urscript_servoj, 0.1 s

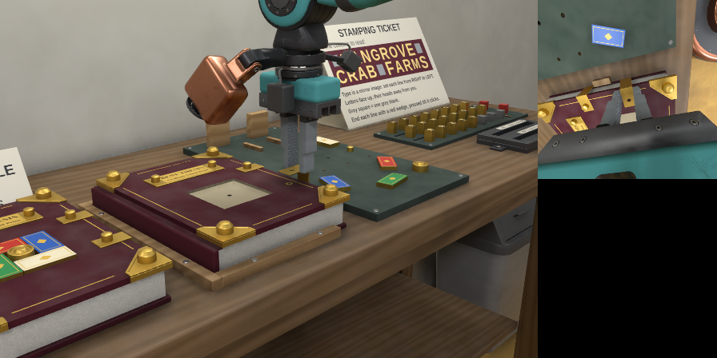R joints -12 0 107 0 73 -77, 632 116 63, 0 0 -100, -100 2 0, 21. Base. Camera 78 704 315, 68 -65 -32, -69 -72 -1
servoj([-0.2018, -0.0044, 1.8659, -0.0021, 1.2788, -1.3443])
rq_move(206)
set_base([0.000, 0.000, 0.0000])

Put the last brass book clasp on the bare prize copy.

servoj([-0.2074, 0.0019, 1.8853, -0.0021, 1.2537, -1.3453])
rq_move(216)
